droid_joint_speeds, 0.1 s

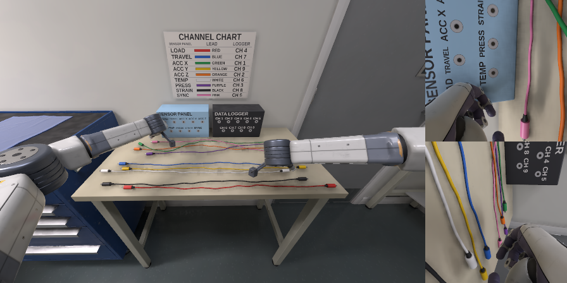R joints 114 44 -122 116 46 -93 55, 560 -309 45, 4 -74 -67, 100 5 0, 11, tips 17 29 106, 17 66 108, 6 43 75, -10 40 66, -21 39 59. L joints 91 34 -95 72 34 -61 17, 782 306 49, 32 68 -66, -92 38 -5, 12, tips 17 -28 106, 17 -68 108, 6 -44 74, -10 -40 66, -22 -39 60. Torso joints 551. Base. Head 0 34. Camera 138 0 432, 83 0 -55, 0 -100 0

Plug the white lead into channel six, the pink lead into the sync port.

[-0.16, -0.04, -0.10, 0.01, -0.18, 0.06, 0.18, 0.89, 0.000, 0.000, 0.000, 0.000, 0.000, 0.000, 0.000, 0.000, 0.000, 0.000, 0.000, 0.000, 0.000, 0.000, 0.000, -0.14, 0.00, -0.02, 0.00, -0.13, 0.03, 0.17, 0.87, 0.000, 0.000, 0.000, 0.000, 0.000, 0.000, 0.000, 0.000, 0.000, 0.000, 0.000, 0.000, 0.000, 0.000, 0.000, 0.006, 0.000, 0.000, 0.00, 0.00, 0.00]
